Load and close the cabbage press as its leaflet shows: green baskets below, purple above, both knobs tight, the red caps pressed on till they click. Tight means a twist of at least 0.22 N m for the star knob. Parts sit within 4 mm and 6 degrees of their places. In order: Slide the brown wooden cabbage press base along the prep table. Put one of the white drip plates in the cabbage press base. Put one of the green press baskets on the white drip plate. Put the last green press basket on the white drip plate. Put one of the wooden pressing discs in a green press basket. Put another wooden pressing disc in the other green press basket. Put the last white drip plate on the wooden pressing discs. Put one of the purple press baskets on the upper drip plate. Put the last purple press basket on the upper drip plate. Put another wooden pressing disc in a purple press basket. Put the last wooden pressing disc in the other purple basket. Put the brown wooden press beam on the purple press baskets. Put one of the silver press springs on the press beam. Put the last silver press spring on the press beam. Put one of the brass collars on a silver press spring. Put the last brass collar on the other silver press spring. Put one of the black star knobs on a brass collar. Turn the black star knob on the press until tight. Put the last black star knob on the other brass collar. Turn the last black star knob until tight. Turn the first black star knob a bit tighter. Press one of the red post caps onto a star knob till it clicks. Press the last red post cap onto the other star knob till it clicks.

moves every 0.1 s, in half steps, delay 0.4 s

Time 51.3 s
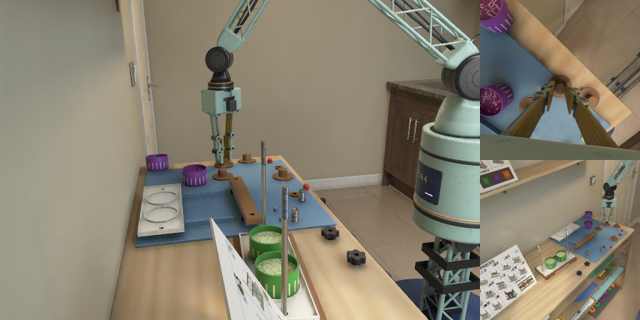C519 R476610589500600500571500571028e552435580

R500462494
R504448474
R506452448
R508466420
R507482402
R507492394
R509490394
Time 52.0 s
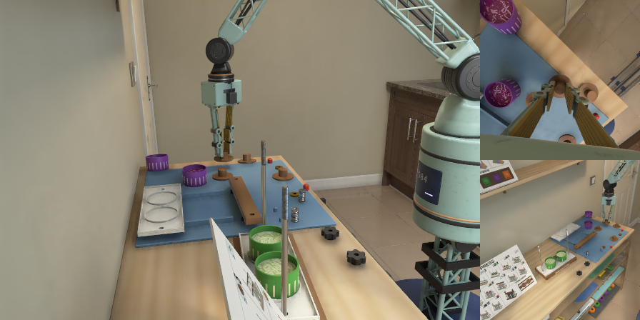C519 R477602585499600500571501571028e556430578

R509488394
R509488394
R509490394
R509490396
R507490396
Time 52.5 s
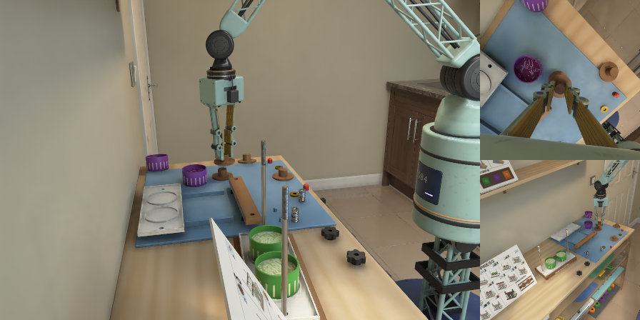C519 R479597558499600501571499571028e560426562

R509488396
R509490396
R509490396
R507490394
R507490394
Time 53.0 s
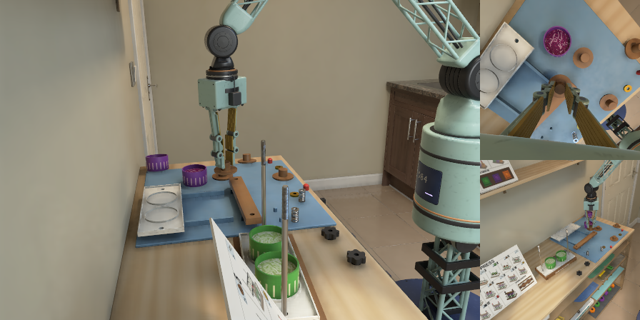C519 R481594528500600501571499571028e563425545

R507490396
R509488396
R509488394
R509490394
R507490394
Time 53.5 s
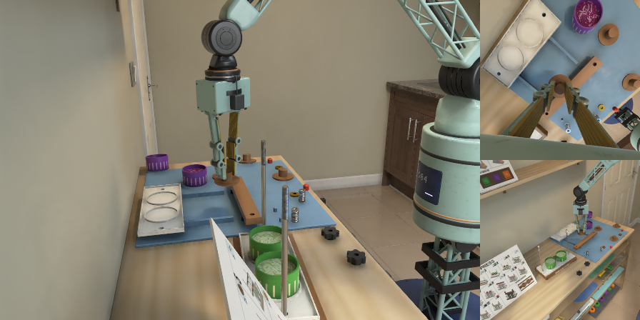C519 R484591499500600501571499571028e566426528

R509490396
R509490396
R511490397
R515492395
R521494397
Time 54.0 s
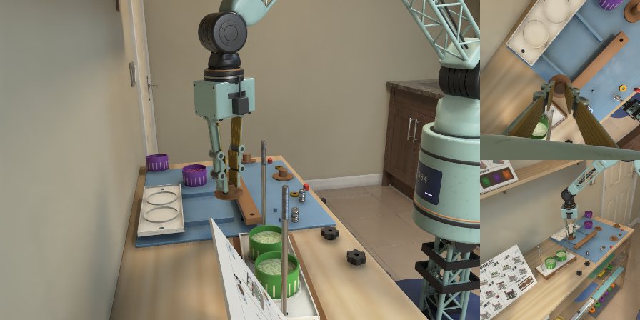C519 R486587470500600501571499570028e569429512

R527496398
R533496400
R539498402
R543502405
R549504407
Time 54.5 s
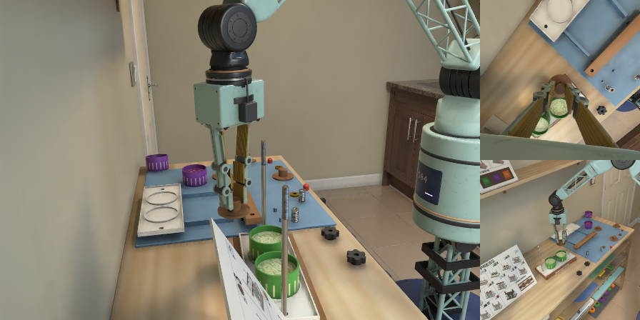C519 R491585441500600501571499570028e572435497

R552504411
R551506427
R542508445
R526518468
R511524487
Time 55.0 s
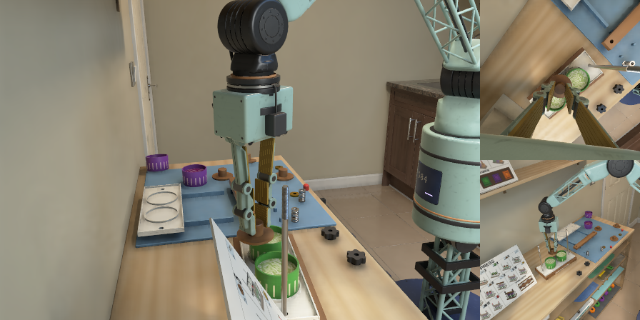C519 R503585414500600501571500570028e578440482

R502516496
hold
hold
hold
hold
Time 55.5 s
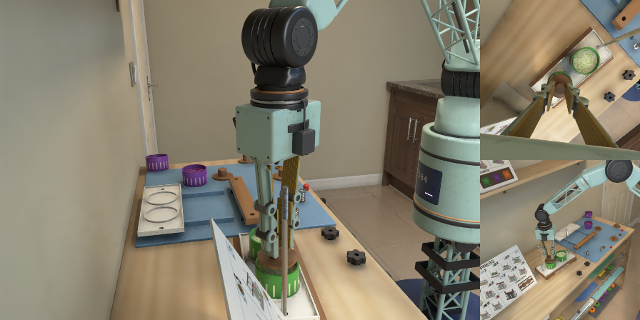C519 R511590404500600501571500571028e583442474

R500500500
R500502500
R500506502
R498512502
R498516500
R500520500
R500520500
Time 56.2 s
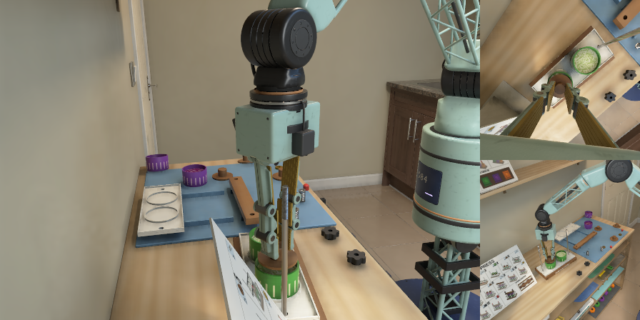C519 R511590403500600500571500571028e582443474

R500518500
R500510500
hold
hold
R500502500500500500515
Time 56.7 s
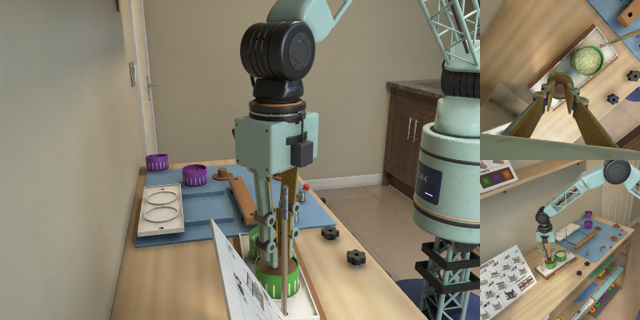C519 R510595404500600500571500571028e581445473

R500502500500500500513
hold
hold
hold
hold
hold
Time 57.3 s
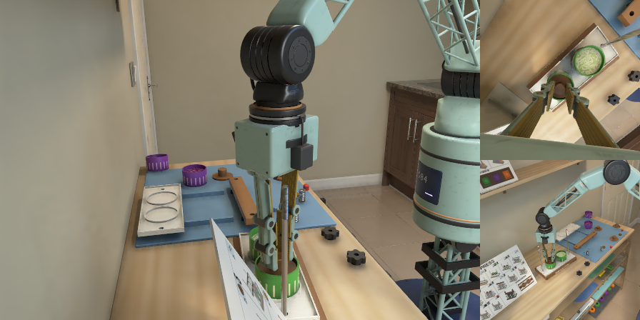C519 R510595404500600500571500571035e581445473

hold
R500482500
R498464504500500500506
R489458517
R478468533
R460484557
R449496577
R444506586
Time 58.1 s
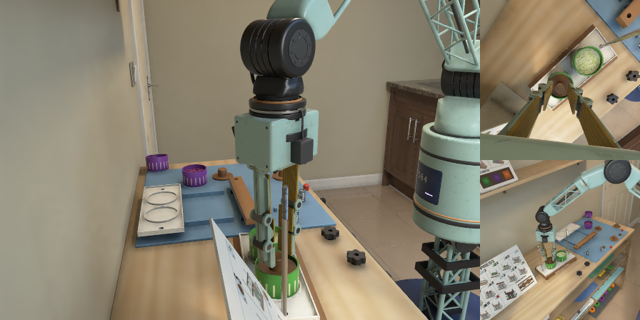C519 R510592404500600500571500571042e582443474

R446506588
R450504591
R453506595
R459504595
R461504598
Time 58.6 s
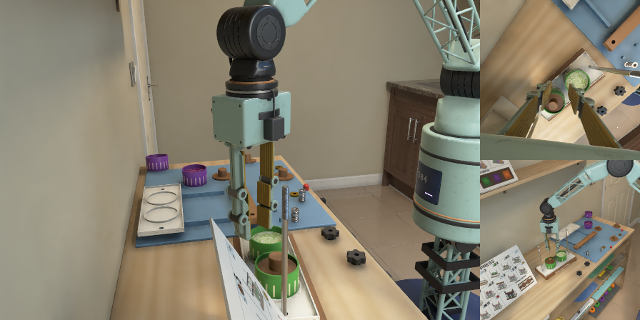C519 R499588421500600499571500571048e576440484

R467506598
R471506600
R479506603
R483506603
R487506601
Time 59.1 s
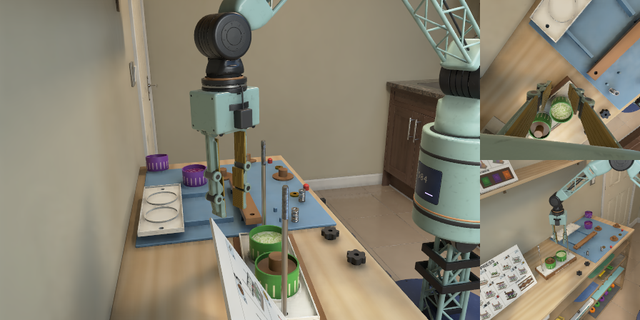C519 R487589447500600499571501571048e569437499

R491506602
R493506604
R493506604
R495506604
R497506604
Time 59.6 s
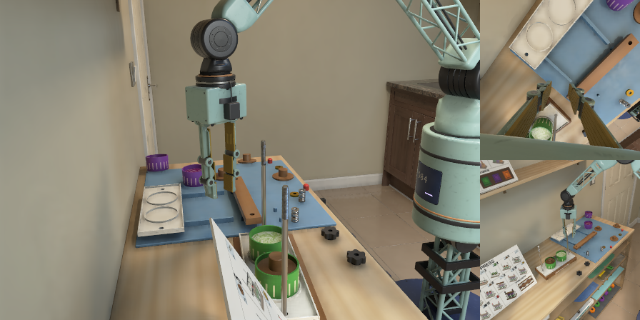C519 R481591475500600499571501571048e565432514

R495506604
R495506602
R495506604
R495506604
R493506604
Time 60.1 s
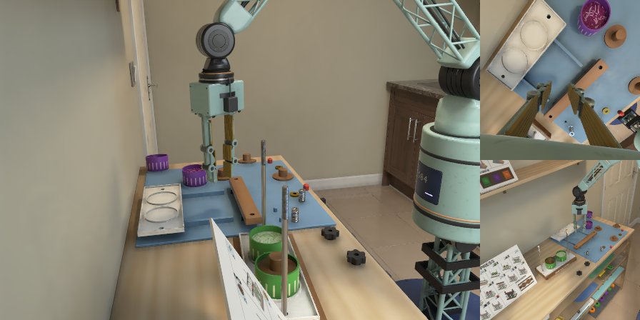C519 R479593504500600498571501571048e563428531

R495506604
R495508604
R495508600
R496508588
R497508572
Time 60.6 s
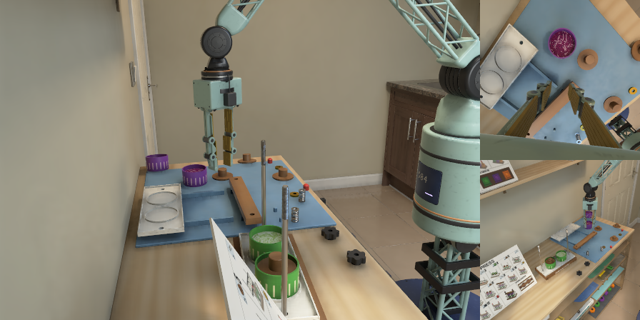C519 R478595533500600498571501571048e560426547

R497516544504500500500
R497522518
R498516502
R500506500
hold
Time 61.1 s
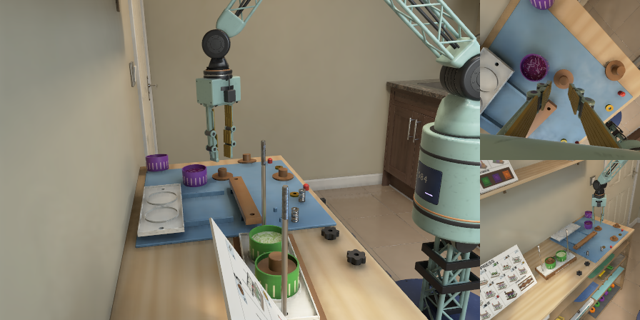C519 R477597558500600498571501571048e558427562

hold
R502512498
R502526498
R500536498
R500536498
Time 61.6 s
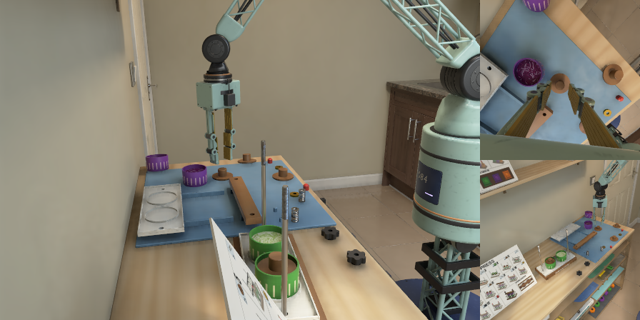C519 R476600561500600500571500571048e557429562

R502530498
R502524500
R500510500
R500502500
hold
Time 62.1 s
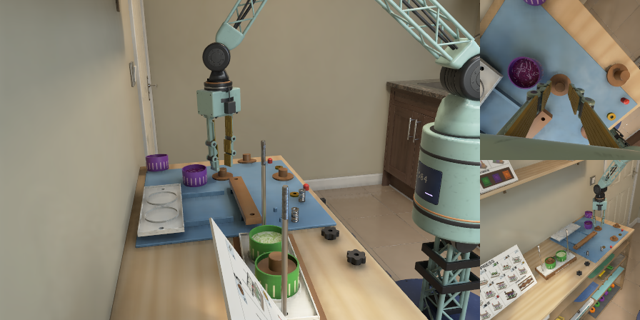C519 R477607560500600500571500571048e553433562

hold
R500500500500500500472
hold
hold
hold
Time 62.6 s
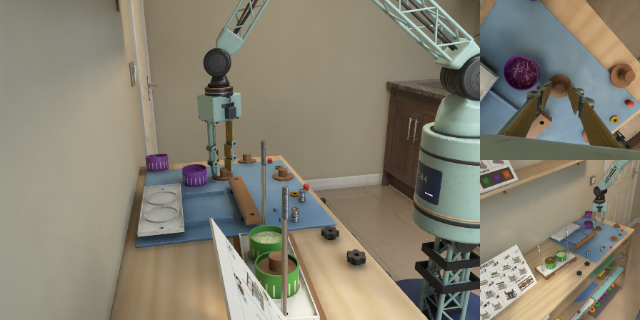C519 R477610560500600500571500571048e552434562

hold
hold
hold
hold
R500482500
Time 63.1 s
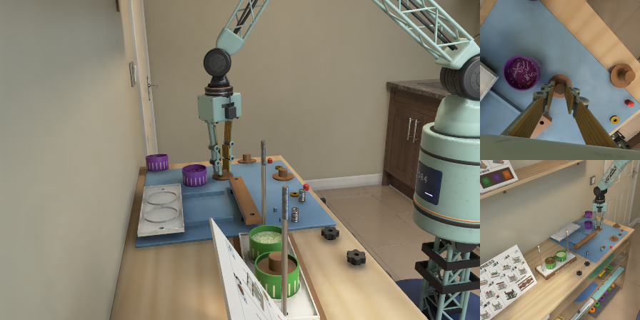C519 R477610560500600500571500571028e552434562

R500462494
R504446474
R505448450
R507460422502500498500
R509478404
R509490396
R509488396
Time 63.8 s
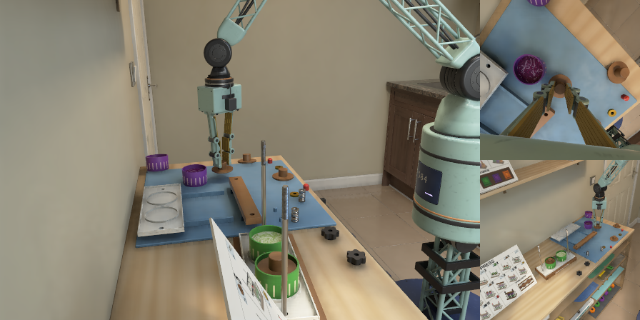C519 R477601556499600500571501571028e556430561

R509486396
R509486396
R509486396
R509488396
R509488396
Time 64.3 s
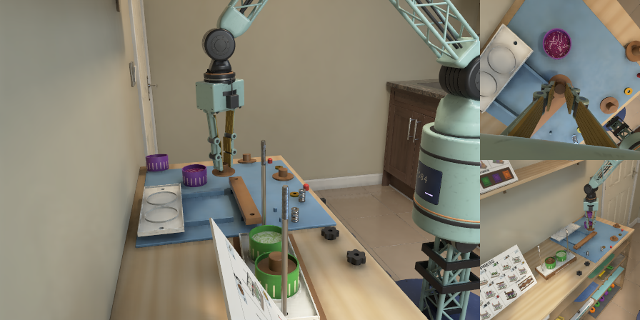C519 R480595530500600502571499571028e561426545

R509488394
R509488394
R509488396
R511488397
R511488397
